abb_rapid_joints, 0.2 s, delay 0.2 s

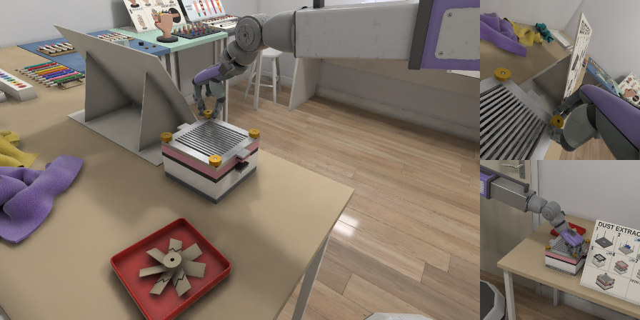R joints 4 80 165 3 -43 -5, 796 -26 880, 0 0 -100, 100 -1 0, 17, tips 16 30 122, 24 62 123, 7 63 123, -8 28 64, -17 30 56. Torso joints 695. Base. Camera 391 517 1216, 40 -71 -58, -85 -52 5
MoveAbsJ [3.7,79.8,165.4,2.9,-42.8,-4.9], vmax, fine, tool0;
g_MoveTo 17.3;
Set_thumb [15.6,30.4,121.7];
Set_index [23.7,62.3,122.7];
Set_middle [6.7,63.1,122.7];
Set_ring [-7.5,28.3,63.9];
Set_little [-16.8,30.5,56.3];
Set_torso [694.7];
Set_base [0.0,0.0,0.0];

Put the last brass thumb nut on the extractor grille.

MoveAbsJ [-1.8,79.9,174.3,-25.4,-50.9,44.9], vmax, fine, tool0;
g_MoveTo 2.1;
Set_thumb [16.5,51.0,113.9];
Set_index [22.0,52.2,119.8];
Set_middle [6.1,53.0,118.5];
Set_ring [-7.8,28.5,62.6];
Set_little [-16.1,30.5,56.8];
